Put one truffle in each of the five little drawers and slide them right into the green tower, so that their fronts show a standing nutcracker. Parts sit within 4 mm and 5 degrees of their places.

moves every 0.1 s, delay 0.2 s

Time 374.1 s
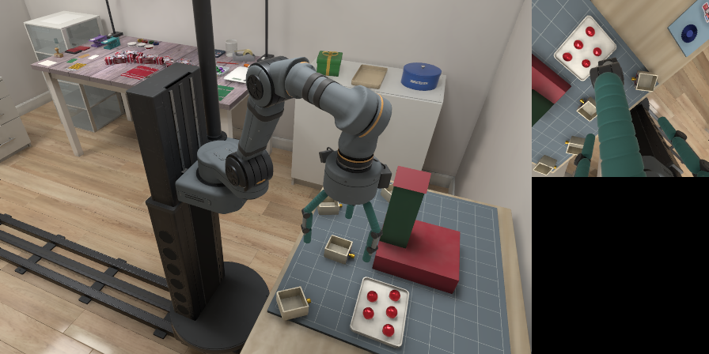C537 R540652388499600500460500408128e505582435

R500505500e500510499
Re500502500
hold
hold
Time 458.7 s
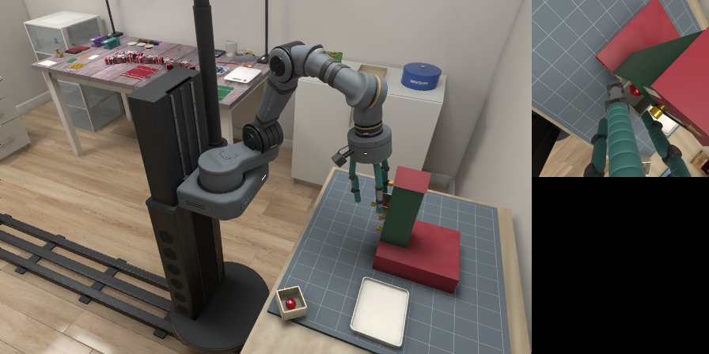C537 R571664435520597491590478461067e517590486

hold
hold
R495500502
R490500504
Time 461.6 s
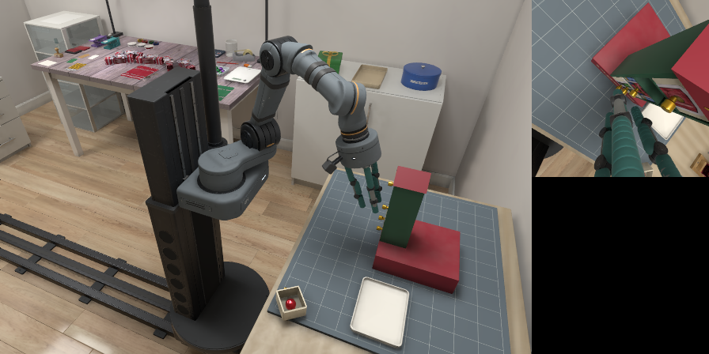C537 R568667435531594486586466462036e510588492

R451514462505523504536e497504481
R451515458504525503500
R452515458503525503500
R453515457502526504500
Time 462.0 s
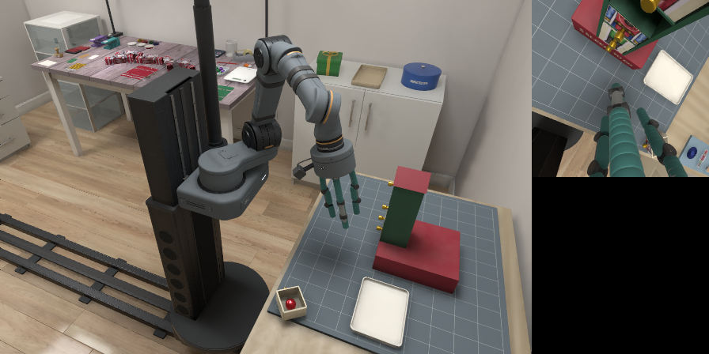C537 R549671425524596484574471439061e507588489

R454516457502526503500
R455516459501524502500
R459518464500522502500
R466519470499518502500
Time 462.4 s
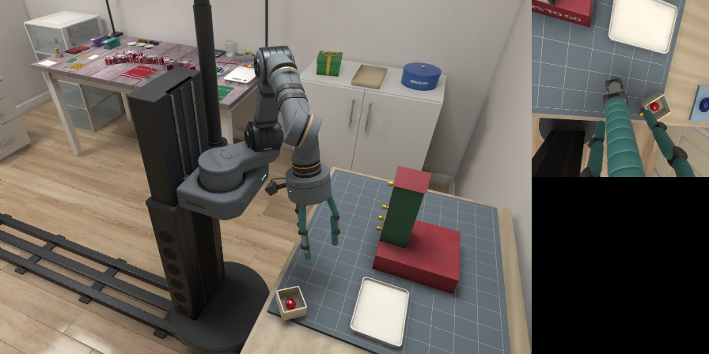C537 R529677407513597481546477415080e507590476

R479518481499512502500
R490515491
R498509498499501501500
R500503500
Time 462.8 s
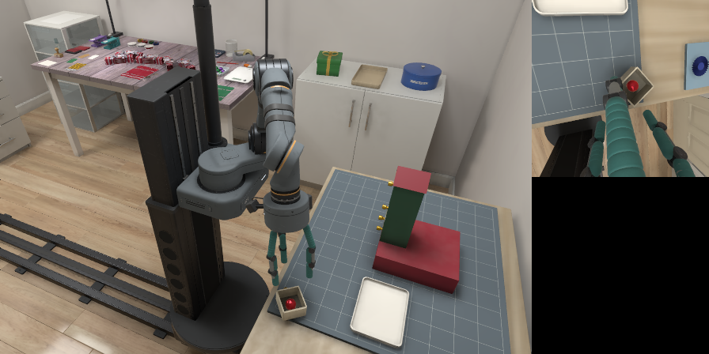C537 R514685394506598479523478405080e506594465

R500499500499500500500
hold
hold
R500506499500499500500
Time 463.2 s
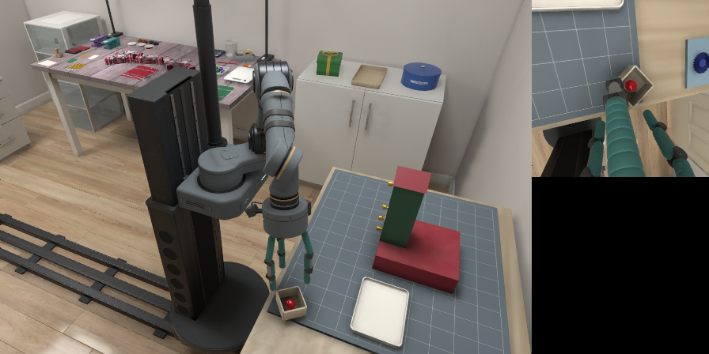C537 R514687393505597478522478405080e506594464

R499512499500498500500
R498517499500498500500
R499518500500498500500e497509496
R499516500e498507496
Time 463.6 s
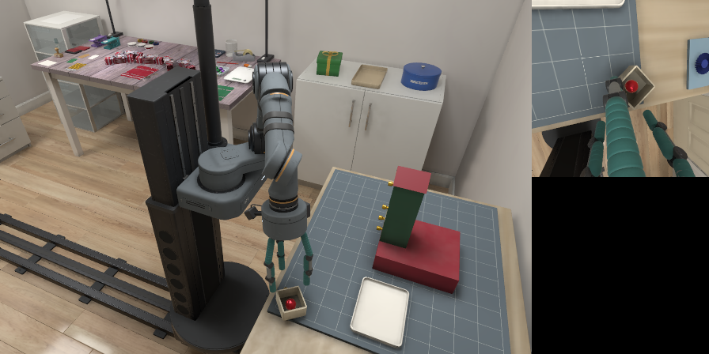C537 R514690393505597478523477405080e505595463

R499510500500500500486e499504497
R500505500
R501502500
hold
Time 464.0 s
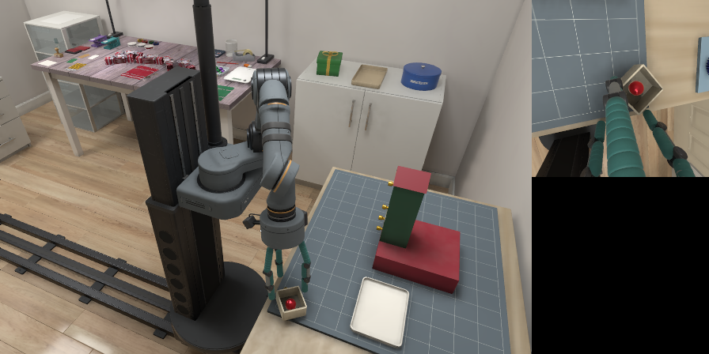C537 R513696393506597478525478406078e505598461

R500499500
R500493500
R501485501
R505474506500497501500
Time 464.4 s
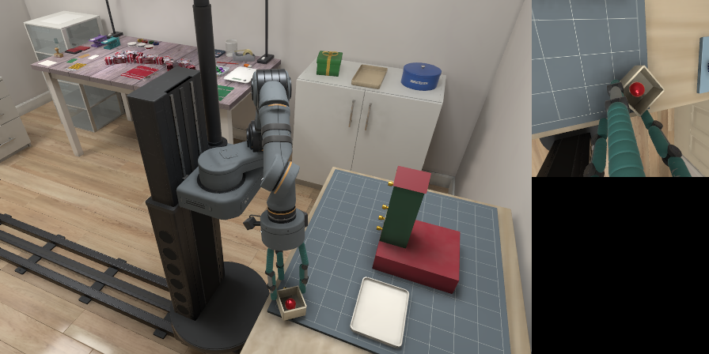C537 R513697393506597478524478406067e505598461

R510466512500493501500
R518465522501488500500
R524468531501484500500
R529472537501481501500
